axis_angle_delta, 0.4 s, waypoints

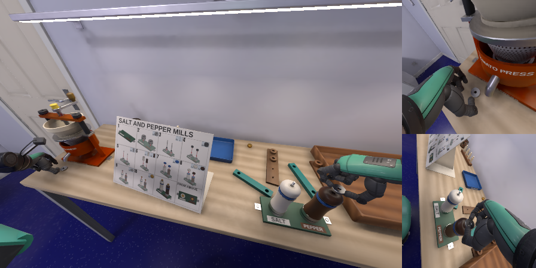R 387 -282 167, 0 -1 -100, 65 76 -1, 11, tips 17 29 106, 18 64 108, 7 45 63, -10 43 56, -22 42 51. L 367 761 21, 26 -14 -96, -49 -87 0, 24, tips 16 -20 107, 17 -73 108, 6 -43 74, -10 -40 66, -22 -39 60. Base. Camera 122 20 508, 77 19 -60, 22 -98 -2

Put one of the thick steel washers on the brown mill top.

right position: 0.0 0.0 -0.6; gripper: 0.0; thumb: 0.0 0.7 -0.3; index: 0.2 -1.1 -0.6; middle: 0.0 0.0 0.0; ring: 0.0 0.0 0.0; little: 0.1 0.0 0.0
left position: 0.0 0.0 0.0; rotation: 0.26 0.95 0.19 0.5; gripper: 2.4; thumb: 0.0 0.0 0.0; index: 0.0 0.0 0.0; middle: 0.0 0.0 0.0; ring: 0.0 0.0 0.0; little: 0.0 0.0 0.0
base: 0.0 0.0 0.0
